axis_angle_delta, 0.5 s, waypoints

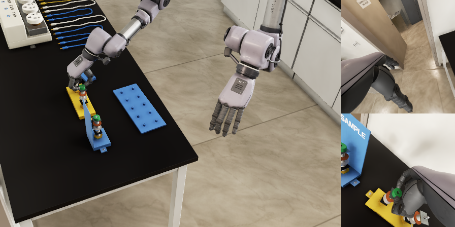R 411 -362 127, -1 1 -100, 90 -43 -1, 11, tips 15 27 109, 22 61 109, 5 45 63, -12 43 56, -28 40 51. L 494 296 420, 0 0 -100, -100 0 0, 96, tips 15 12 123, 26 -105 124, 5 -106 125, -16 -106 122, -40 -102 103. Base. Camera 1338 602 1285, -62 -36 -70, -55 84 5

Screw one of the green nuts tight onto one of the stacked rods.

right position: -0.3 0.2 0.0; rotation: -0.01 0.01 -1.00 63.2; gripper: 0.0; thumb: 0.2 0.7 -0.2; index: -0.1 -0.7 -0.4; ring: 0.0 0.0 0.0; little: 0.0 0.0 0.0
left position: 0.0 0.0 0.0
base: 0.0 0.0 0.0
